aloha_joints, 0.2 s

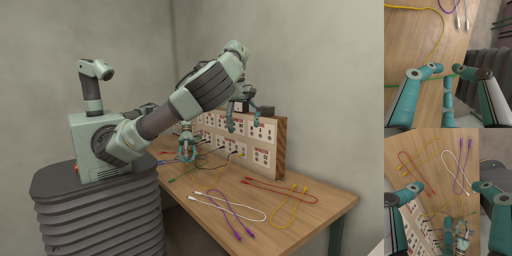R joints 138 51 -112 95 164 -131 -50, 448 -338 1151, 5 -5 -100, -74 67 -7, 95, tips 0 -56 146, 48 28 147, -47 28 147. L joints 91 31 -96 101 -76 76 -86, 415 9 918, -36 -52 -77, -43 -64 63, 19, tips 0 17 147, 15 -9 147, -15 -9 147. Torso joints 301. Base. Camera -70 -883 1330, 49 84 -24, 85 -52 -6
[1.591, 0.547, -1.672, 1.755, -1.331, 1.322, -1.504, 0.13, 0.000, 0.017, 0.147, 0.015, -0.009, 0.147, -0.015, -0.009, 0.147, 2.415, 0.892, -1.957, 1.655, 2.862, -2.283, -0.867, 0.67, 0.000, -0.056, 0.146, 0.048, 0.028, 0.147, -0.047, 0.028, 0.147, 0.301, 0.000, 0.000, 0.000]

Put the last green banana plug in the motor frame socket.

[1.595, 0.518, -1.697, 1.750, -1.323, 1.445, -1.732, 0.13, 0.000, 0.017, 0.147, 0.015, -0.009, 0.147, -0.015, -0.009, 0.147, 2.415, 0.892, -1.957, 1.655, 2.862, -2.283, -0.867, 0.67, 0.000, -0.056, 0.147, 0.048, 0.028, 0.147, -0.048, 0.028, 0.147, 0.301, 0.000, 0.000, 0.000]
